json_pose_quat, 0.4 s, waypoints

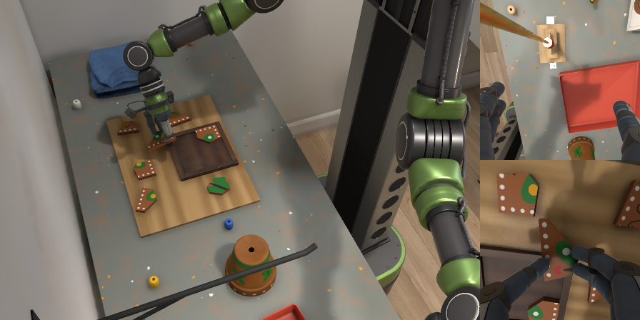R 476 -221 65, 1 -1 -100, 9 -100 1, 27, tips 0 -21 144, 12 22 147, -12 23 147. L 415 632 258, 1 -1 -100, 96 -27 2, 126, tips 0 75 145, 12 -74 147, -12 -74 147. Base. Camera 756 754 1164, -30 -56 -77, -88 47 0
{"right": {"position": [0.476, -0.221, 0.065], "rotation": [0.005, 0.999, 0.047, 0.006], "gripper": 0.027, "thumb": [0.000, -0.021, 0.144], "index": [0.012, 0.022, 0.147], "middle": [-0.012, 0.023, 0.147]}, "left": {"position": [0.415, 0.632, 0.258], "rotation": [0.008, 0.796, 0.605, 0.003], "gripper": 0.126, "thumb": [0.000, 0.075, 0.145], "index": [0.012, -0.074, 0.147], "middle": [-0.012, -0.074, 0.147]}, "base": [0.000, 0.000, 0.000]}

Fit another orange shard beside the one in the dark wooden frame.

{"right": {"position": [0.411, -0.177, 0.065], "rotation": [0.002, 0.918, 0.397, 0.005], "gripper": 0.012, "thumb": [0.000, -0.002, 0.137], "index": [0.012, 0.006, 0.141], "middle": [-0.012, 0.006, 0.141]}, "left": {"position": [0.415, 0.632, 0.257]}}
